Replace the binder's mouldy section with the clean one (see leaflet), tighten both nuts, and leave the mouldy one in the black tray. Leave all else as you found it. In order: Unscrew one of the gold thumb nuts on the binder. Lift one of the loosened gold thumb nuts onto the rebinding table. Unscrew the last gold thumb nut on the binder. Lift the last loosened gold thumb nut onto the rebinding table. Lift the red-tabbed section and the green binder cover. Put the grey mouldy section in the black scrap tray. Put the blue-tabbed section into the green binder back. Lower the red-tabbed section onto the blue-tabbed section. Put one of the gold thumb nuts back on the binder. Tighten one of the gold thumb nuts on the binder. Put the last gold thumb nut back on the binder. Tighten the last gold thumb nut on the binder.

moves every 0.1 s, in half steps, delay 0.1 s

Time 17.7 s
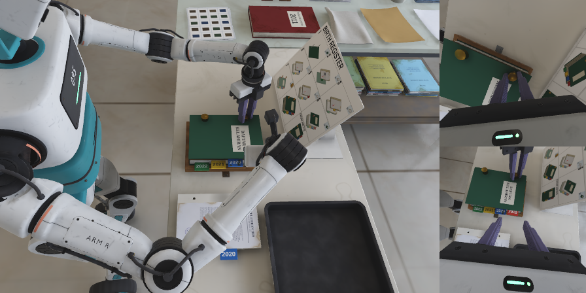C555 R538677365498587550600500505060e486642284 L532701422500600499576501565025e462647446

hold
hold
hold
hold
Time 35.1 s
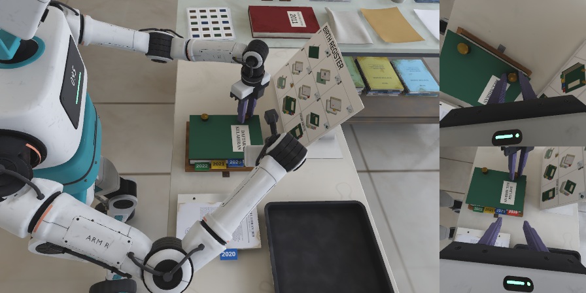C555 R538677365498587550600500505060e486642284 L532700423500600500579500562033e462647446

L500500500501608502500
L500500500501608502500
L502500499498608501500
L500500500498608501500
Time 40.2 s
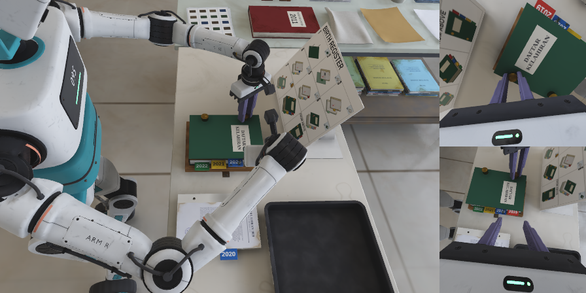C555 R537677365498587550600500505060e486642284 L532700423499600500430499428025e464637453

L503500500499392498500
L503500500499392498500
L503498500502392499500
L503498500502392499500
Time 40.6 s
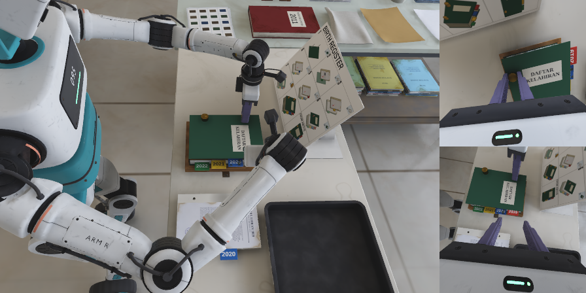C555 R538677365498587550600500505060e485642284 L532700423499600499515500401025e463640451

L503498500500392497500
L503498500502392499500
L503498500500392500500
L503498500500392497500e498516491
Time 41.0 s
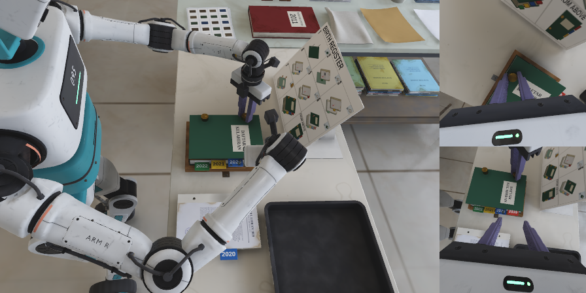C555 R538677365498587550600500505060e485642284 L532700423499600500576500435025e463641450

L503498500502392499500
L503498500500392500500
L502498499499392498500
L502498499500392497500
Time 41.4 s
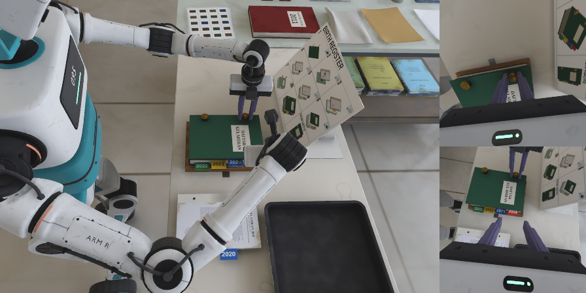C555 R538677365498587550600500505060e486642284 L532700423499600500598501521025e462645448

L502498499502398499510
L502498499500436500508
hold
hold
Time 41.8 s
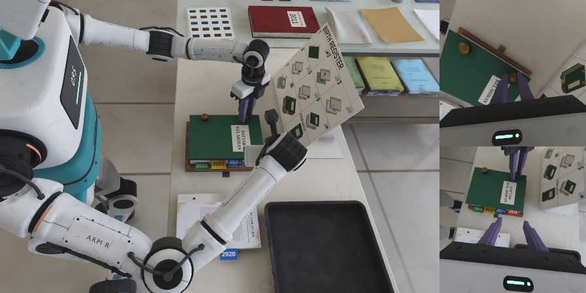C555 R538677365498587550600500505060e486642284 L532700423499600500570501572025e462646446

hold
hold
hold
hold
L498502501500542500500
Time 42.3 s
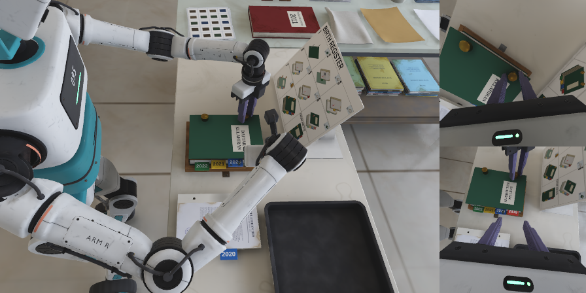C555 R538677365498587550600500505060e486642284 L532699423500600500570501571033e462646446

L498502501500586500500e501496507
L501500502500602500500
L501500502500604500500
L500498500500604500500
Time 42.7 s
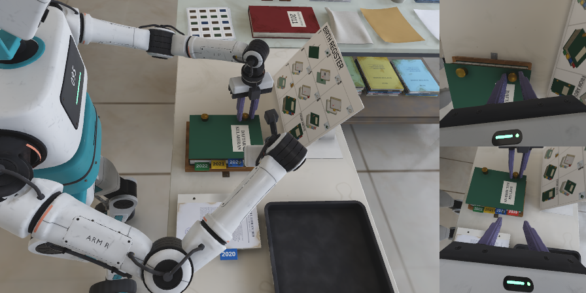C555 R538677365498587550600500505060e486642284 L532700423500600500598500519033e462645448

L500498500500602500500
L500500500500602500500
L500500500500604500500
L500500500500604500500
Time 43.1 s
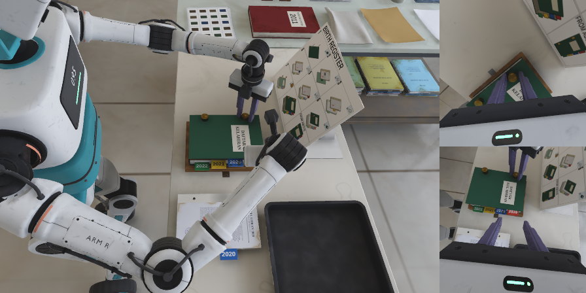C555 R538677365498587550600500505060e486642284 L532700423500600500577500436033e463641451

L500500500500602500500
L500500500500602500500e502494503
L500500500500604500500
L500500500500604503500
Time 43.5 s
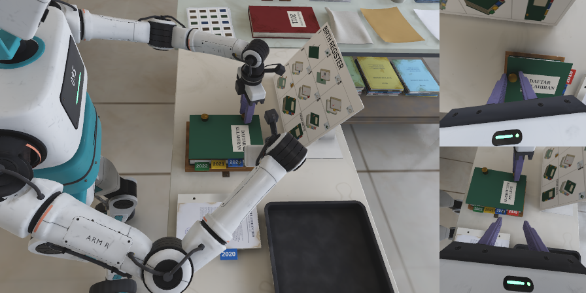C555 R538677365498587550600500505060e486642284 L532700423500600500520500402033e463640452

L501500502501602502500
L499500498500602500500
L500500500500604500500
L500500500498604501500
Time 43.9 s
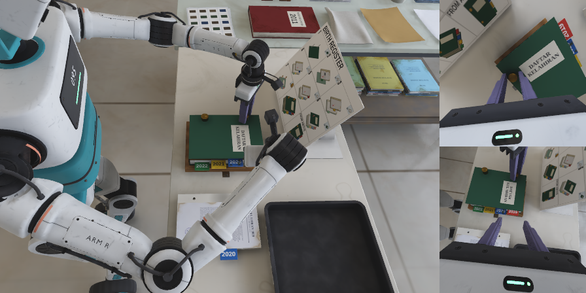C555 R538677365498587550600500505060e486642284 L532700423500600500437500422033e463637453

L500500500498604501500
L501498502500602500500e500496503
L500498500500602500500
L499502498500604500500
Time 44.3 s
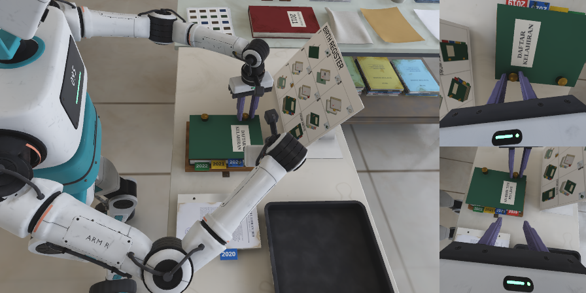C555 R538677365498587550600500505060e485642284 L532699423500600500401500489033e464635454

L501500502500596500500
L500500500501560502500
hold
L499500498500504500500
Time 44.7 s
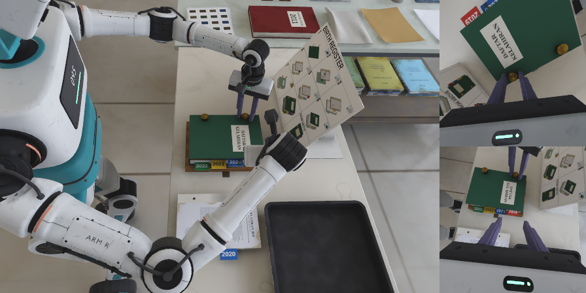C555 R538677365498587550600500505060e485642284 L532700423500600500406500535033e464634454

L500500500500500500487
hold
L500500500
hold
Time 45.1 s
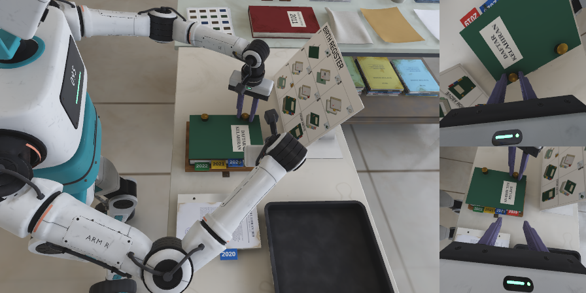C555 R538677365498587550600500505060e485642284 L532700423500600500406500535030e464634454

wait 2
L501500502500500500493
L501500502499500498504
hold
L501500502500500500500
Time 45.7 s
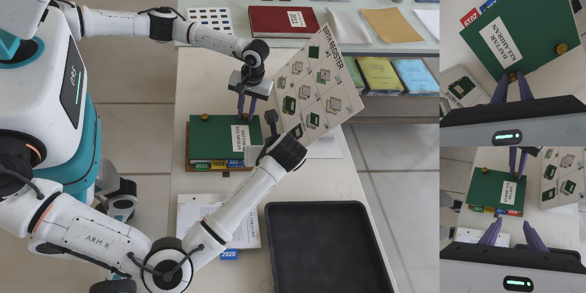C555 R538677365498587550600500505060e485642284 L532700423500600500406500535025e464634454

hold
hold
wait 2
L501500502500456500500
L501498502500412500500
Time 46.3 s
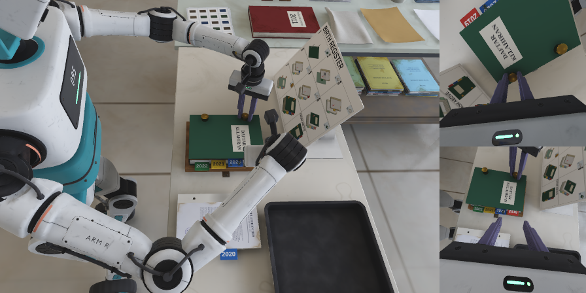C555 R538677365498587550600500505060e485642284 L532700423500600500405500531025e464634454

L501498502502398499500
L501498502502396499500
L501498502500394500500e498514494
L501498502499396498500
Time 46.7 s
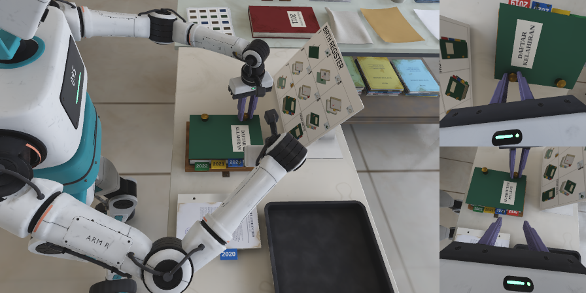C555 R538677365498587550600500505060e485642284 L532700423499600500410499457025e464635454

L503498500500398497500
L502498499502396499500
L500498500500396500500
L500498500500396500500
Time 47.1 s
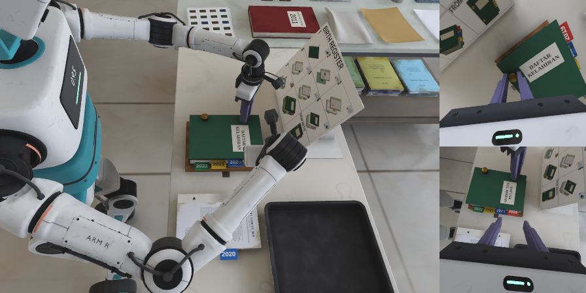C555 R538677365498587550600500505060e486642284 L532700423499600500476499403025e463638453

L500498500502396499500
L502498499502398499500
L502498499500398500500e497514490
L502498499500396500500
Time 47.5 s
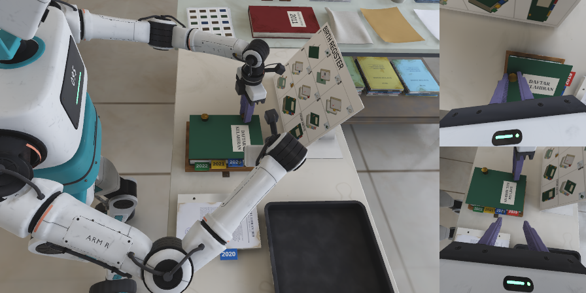C555 R538677365498587550600500505060e486642284 L532700423499600500542500409025e463640452

L502498499502396499500
L502498499502396499500
L502498499499398498500
L502498499499398498500
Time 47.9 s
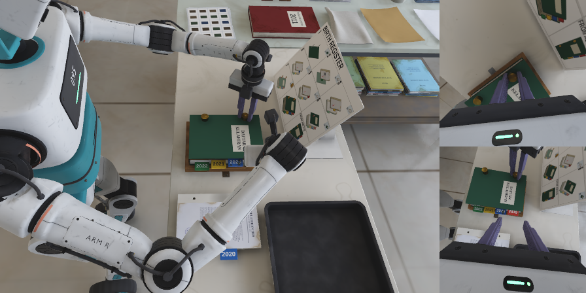C555 R538677365498587550600500505060e486642284 L532700423500600500597500475025e463643450

L502498499500396500500
L502500499500396500500
L502500499502398499500e495518487
L502500499502404499500
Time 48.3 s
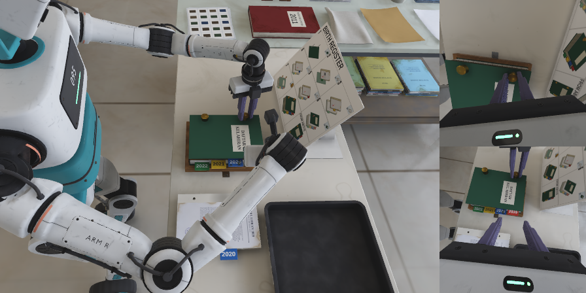C555 R537677365498587550600500505060e486642284 L532699423500600500586500550025e462645447

L502496499500440500500
L502490499499478498500
L500486500
L500486500
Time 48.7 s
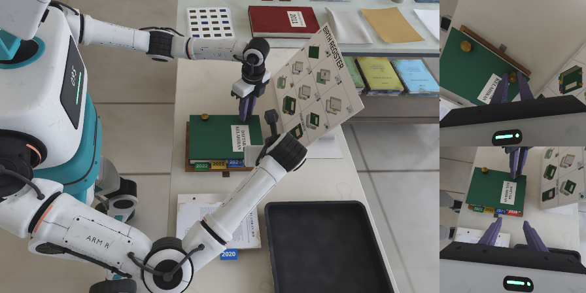C555 R538677365498587550600500505060e486642284 L532697423500600500569500572025e462646447

L499492498
hold
hold
L500500500
L498498501500504500500
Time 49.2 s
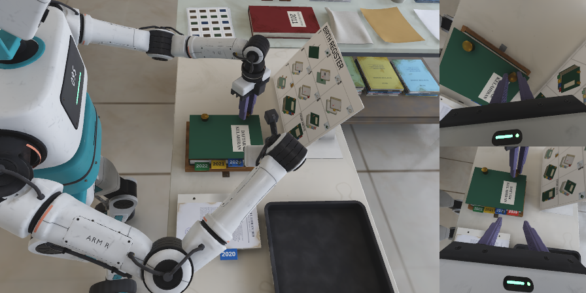C555 R538677365498587550600500505060e486642284 L532696423500600500570500572025e463646447

L496492508500514500500
L495486519501524502500
L490488536501528502500
L484496548500530500500
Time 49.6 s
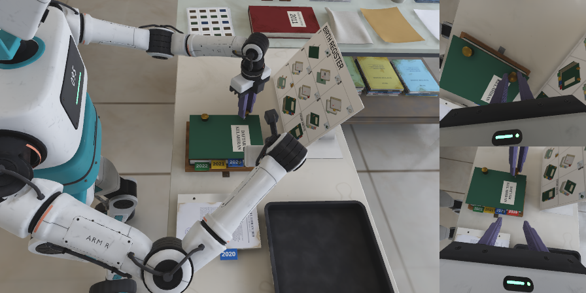C555 R538677365498587550600500505060e486642284 L531694426500600500578500562025e462645450

L480500556500530500500
L480502556498528501500e479494552
L483504549498528501500e480490549
L484506545500530500500
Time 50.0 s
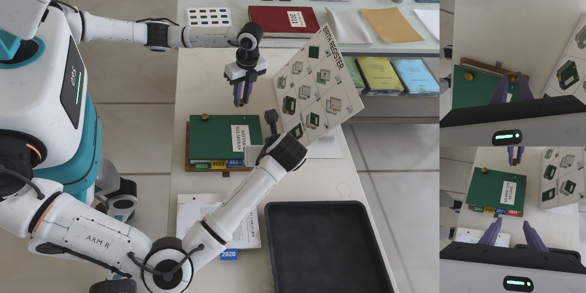C555 R538677365498587550600500505060e486642284 L528694436500600500589500546025e458645459

L487516535501530502500
L491528525501530502500
L495538514500530500500
L498544507500530500500
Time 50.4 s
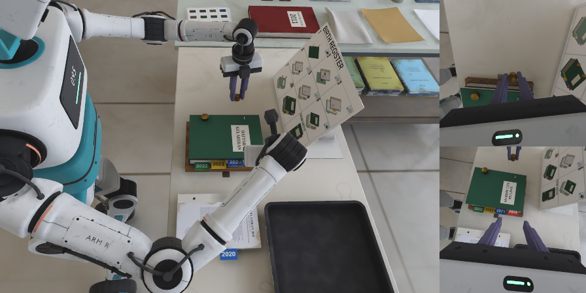C555 R538677365498587550600500505060e485642284 L525698444499600500597501525025e455645465

L500548503500528500500
L500550500500528500500
L500550500500530497500
L500546500500530497500
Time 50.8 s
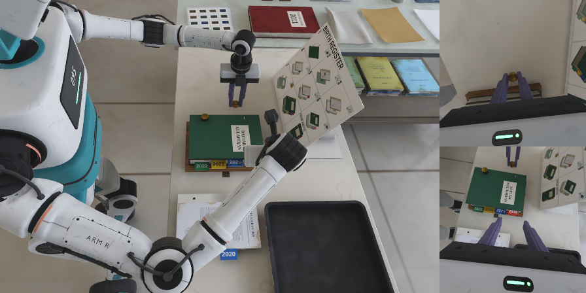C555 R538677365498587550600500505060e486642284 L525708445499600500600501503025e453648465

L500534500500526500500
L502520499500526500500
L500514500500530500500
L498512501500532500500
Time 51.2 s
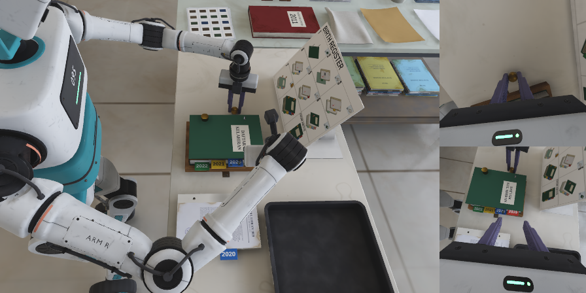C555 R538677365498587550600500505060e486642284 L525717444500600500598500478025e452650464

L501510502500532500500
L500508500500528500517
L500504500500518500500
hold
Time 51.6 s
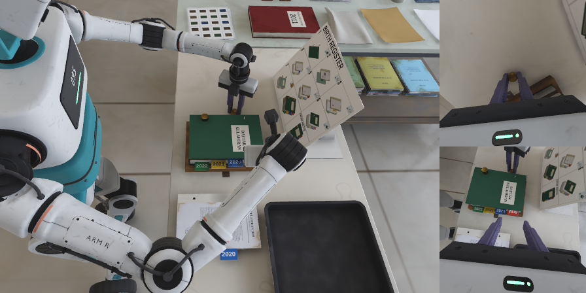C555 R538677365498587550600500505060e486642284 L525719445500600500591500459025e452650465

hold
hold
hold
hold
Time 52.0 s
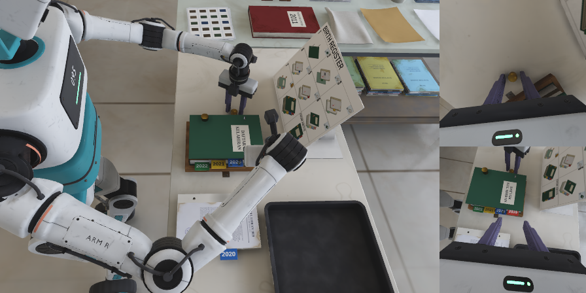C555 R538677365498587550600500505060e486642284 L525719445500600500590500456042e452650465

hold
L500476500500514500500
L500450500500528500503
L500438500500534500500
L499442498500534500500
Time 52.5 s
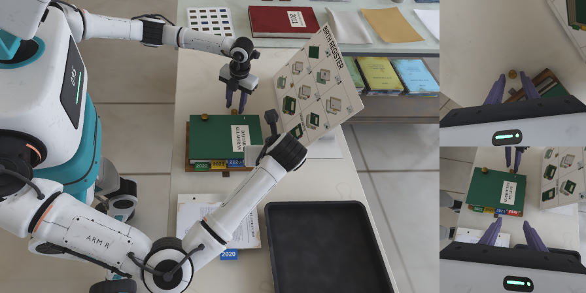C555 R538677365498587550600500505060e486642284 L525710445500600500581500442042e453646467

L500442500500534500500
L500442500500534503503
L498442497500534503500
L495448494500534500500
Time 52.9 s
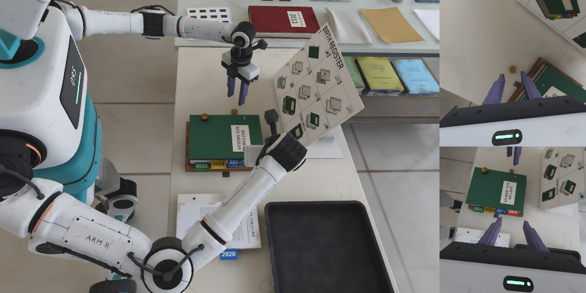C555 R538677365498587550600500505060e486642284 L525699445500600500566500425045e454642468

L487458490500534500500
L476470483501534502500
L468482472500534500500
L461492467498534501500
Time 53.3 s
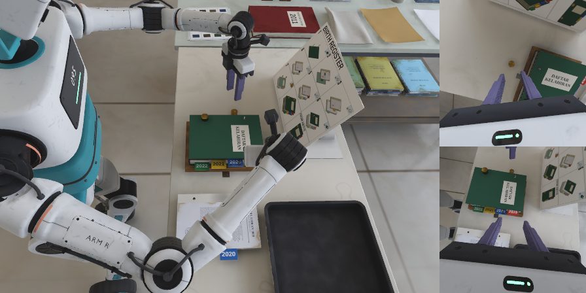C555 R538677365498587550600500505060e486642284 L521690441500600501544500410045e454638471

L457498465498534501500e488498517
L456500460500534503500e489486519
L455500462500532503500e492484516
L454500460498532501500e491492515
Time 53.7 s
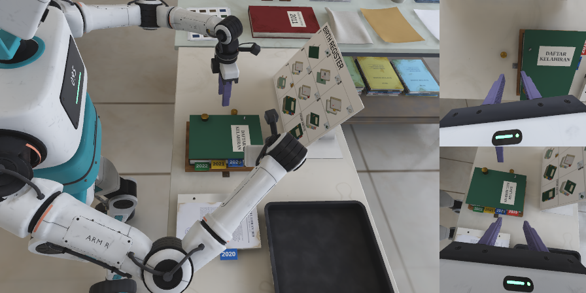C555 R538677365498587550600500505060e486642284 L512690433500600500519500402045e451637474

L454502460498534501500
L456502460498534501500
L460502465498534501500
L464508470501534502500
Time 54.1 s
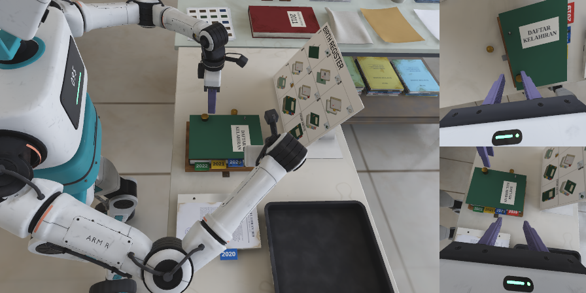C555 R538677365498587550600500505060e486642284 L502690425500600500494500400045e449637477

L474516480501534502500
L486524488498534501500
L493528495498532501500
L499528498500532500500
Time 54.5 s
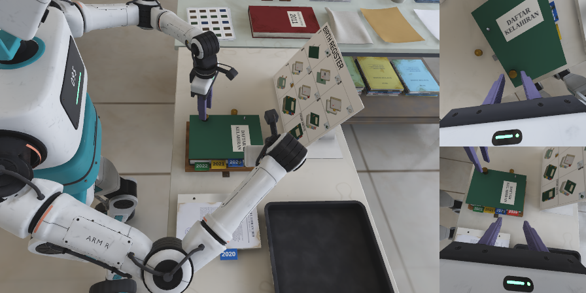C555 R538677365498587550600500505060e486642284 L497694421500600500468500405045e448638477

L500524500500534500500
L500520500500536500500
L500516500500534500500
L500514500500532500500
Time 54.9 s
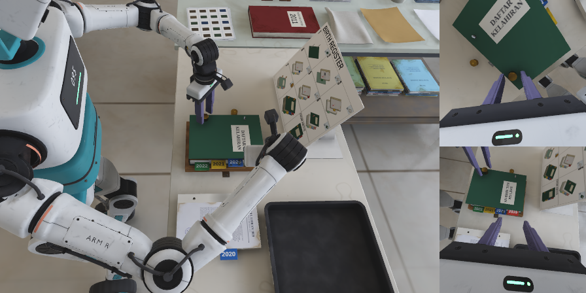C555 R538677365498587550600500505060e486642284 L497699421500600500442500418045e448640477

L500508500500520500500
hold
hold
L500500500500540500500
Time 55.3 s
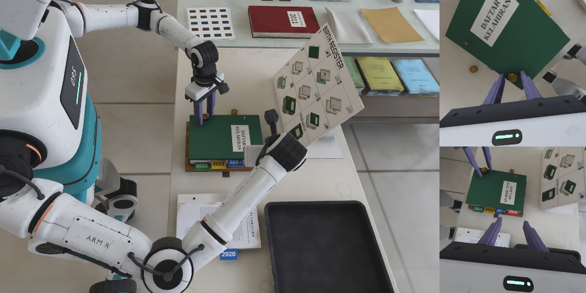C555 R538677365498587550600500505060e486642284 L497700421500600500435500424045e447640477

L500500500500582500500
L501500502500596500500
L500500500498598501500
L500500500500598503500
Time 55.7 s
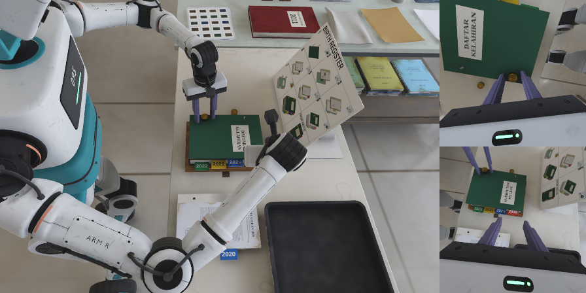C555 R538677365498587550600500505060e486642284 L497700421500600500404500471045e448638478

L500500500500598500500
L500500500500598500500
L501498502500596500500
L500500500500596500500
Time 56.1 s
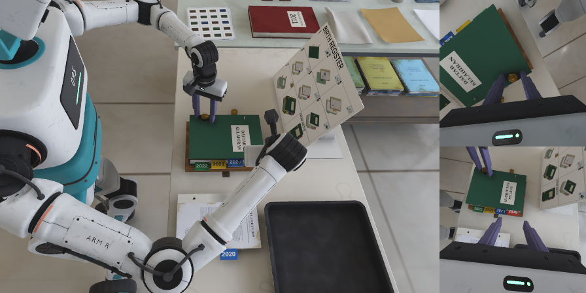C555 R538677365498587550600500505060e486642284 L497700421500600500410500544045e448636478

L500500500500598500500
L500500500500598500500
L501500502501598502500
L500500500501598502500
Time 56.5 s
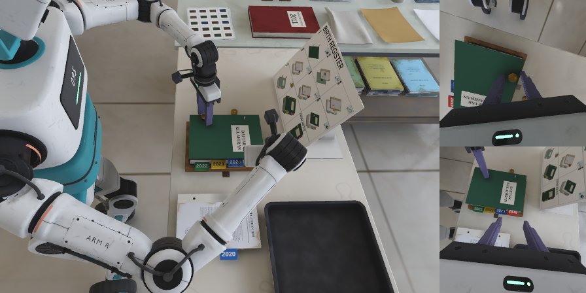C555 R538677365498587550600500505060e486642284 L497700421500600500471500596045e449633479

L502500499500598500500
L500500500500598500500
L500500500500590500500
L500500500500556500500
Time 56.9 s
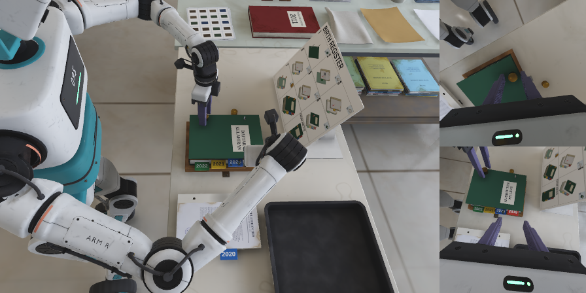C555 R538677365498587550600500505060e486642284 L497700421500600500534500594045e449631479

L500500500500520500500
hold
L500500500500500500460
L500500500500500500460
L500500500500500500460
hold
